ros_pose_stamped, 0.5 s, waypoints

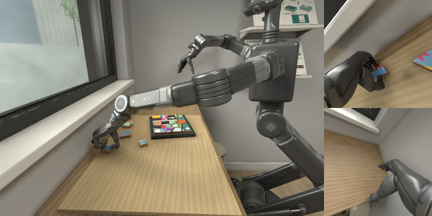R 485 -177 255, 0 -1 -100, 97 -26 0, 96, tips 15 -12 123, 21 106 124, 4 106 125, -13 107 122, -28 104 102. L 577 541 21, 1 0 -100, -92 -39 -1, 17, tips 17 -24 107, 17 -69 108, 6 -44 74, -10 -40 66, -21 -39 59. Base. Camera 94 1006 395, 42 -85 -31, -90 -43 -3
right_pose: {position: {x: 0.4849, y: -0.1773, z: 0.2555}, orientation: {x: 0.794, y: 0.608, z: 0.000, w: 0.003}}
right_gripper: {position: 0.0960}
right_thumb: {thumb_x: 0.0152, thumb_y: -0.0124, thumb_z: 0.1229}
right_index: {index_x: 0.0211, index_y: 0.1056, index_z: 0.1242}
right_middle: {middle_x: 0.0040, middle_y: 0.1063, middle_z: 0.1253}
right_ring: {ring_x: -0.0125, ring_y: 0.1067, ring_z: 0.1216}
right_little: {little_x: -0.0281, little_y: 0.1044, little_z: 0.1022}
left_pose: {position: {x: 0.5770, y: 0.5412, z: 0.0206}, orientation: {x: -0.835, y: 0.551, z: -0.004, w: 0.001}}
left_gripper: {position: 0.0171}
left_thumb: {thumb_x: 0.0169, thumb_y: -0.0241, thumb_z: 0.1067}
left_index: {index_x: 0.0171, index_y: -0.0686, index_z: 0.1081}
left_middle: {middle_x: 0.0063, middle_y: -0.0438, middle_z: 0.0744}
left_ring: {ring_x: -0.0098, ring_y: -0.0400, ring_z: 0.0662}
left_little: {little_x: -0.0212, little_y: -0.0393, little_z: 0.0593}
base: {forward: 0.0000, left: 0.0000, turn_left: 0.000}

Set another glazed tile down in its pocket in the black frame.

right_pose: {position: {x: 0.4848, y: -0.1772, z: 0.2554}, orientation: {x: 0.794, y: 0.608, z: -0.002, w: -0.002}}
right_thumb: {thumb_x: 0.0149, thumb_y: -0.0133, thumb_z: 0.1227}
left_pose: {position: {x: 0.5768, y: 0.5413, z: 0.0307}, orientation: {x: -0.835, y: 0.551, z: -0.004, w: 0.000}}
left_gripper: {position: 0.0023}
left_thumb: {thumb_x: 0.0170, thumb_y: -0.0276, thumb_z: 0.1047}
left_index: {index_x: 0.0183, index_y: -0.0629, index_z: 0.1057}
left_middle: {middle_x: 0.0063, middle_y: -0.0438, middle_z: 0.0714}
left_ring: {ring_x: -0.0098, ring_y: -0.0400, ring_z: 0.0632}
left_little: {little_x: -0.0206, little_y: -0.0393, little_z: 0.0564}
base: {forward: 0.0002, left: -0.0006, turn_left: 0.000}
